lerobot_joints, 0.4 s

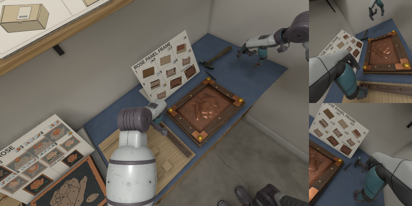R joints 26 41 -10 115 37 -82 17, 639 -333 992, 1 -1 -100, 99 13 1, 45, tips 21 13 152, 21 103 153, 9 54 92. L joints 40 48 -30 108 69 -70 -18, 633 232 982, 0 -1 -100, -62 79 -1, 45, tips 22 -13 152, 22 -103 153, 8 -54 93. Torso joints 557. Base. Camera 341 328 1607, 52 -16 -84, -52 -84 -16
{"right_j1.pos": 26.3, "right_j2.pos": 41.4, "right_j3.pos": -10.0, "right_j4.pos": 114.8, "right_j5.pos": 37.4, "right_j6.pos": -81.5, "right_j7.pos": 16.5, "right_grip.pos": 38, "right_thumb_x.pos": 21.5, "right_thumb_y.pos": 13.0, "right_thumb_z.pos": 151.5, "right_index_x.pos": 21.4, "right_index_y.pos": 103.4, "right_index_z.pos": 153.0, "right_middle_x.pos": 8.9, "right_middle_y.pos": 53.9, "right_middle_z.pos": 92.3, "left_j1.pos": 39.6, "left_j2.pos": 48.4, "left_j3.pos": -30.0, "left_j4.pos": 107.7, "left_j5.pos": 69.0, "left_j6.pos": -70.2, "left_j7.pos": -17.7, "left_grip.pos": 38, "left_thumb_x.pos": 21.9, "left_thumb_y.pos": -13.4, "left_thumb_z.pos": 151.7, "left_index_x.pos": 21.7, "left_index_y.pos": -102.6, "left_index_z.pos": 152.7, "left_middle_x.pos": 8.5, "left_middle_y.pos": -54.4, "left_middle_z.pos": 92.8, "t1.pos": 556.7, "forward.pos": 0.0, "left.pos": 0.0, "turn_left.pos": 0.0}

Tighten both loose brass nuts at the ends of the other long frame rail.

{"right_j1.pos": 24.8, "right_j2.pos": 45.9, "right_j3.pos": -7.0, "right_j4.pos": 113.6, "right_j5.pos": 49.7, "right_j6.pos": -78.8, "right_j7.pos": 5.3, "right_grip.pos": 39, "right_thumb_x.pos": 21.5, "right_thumb_y.pos": 12.0, "right_thumb_z.pos": 152.5, "right_index_x.pos": 21.6, "right_index_y.pos": 103.2, "right_index_z.pos": 152.9, "right_middle_x.pos": 8.9, "right_middle_y.pos": 54.0, "right_middle_z.pos": 91.9, "left_j1.pos": 32.8, "left_j2.pos": 53.6, "left_j3.pos": -25.0, "left_j4.pos": 118.5, "left_j5.pos": 53.5, "left_j6.pos": -70.9, "left_j7.pos": 12.0, "left_grip.pos": 38, "left_thumb_x.pos": 21.6, "left_thumb_y.pos": -12.9, "left_thumb_z.pos": 151.8, "left_index_x.pos": 21.7, "left_index_y.pos": -102.8, "left_index_z.pos": 152.7, "left_middle_x.pos": 8.5, "left_middle_y.pos": -54.4, "left_middle_z.pos": 92.9, "t1.pos": 556.6, "forward.pos": -0.2, "left.pos": 0.0, "turn_left.pos": 0.0}
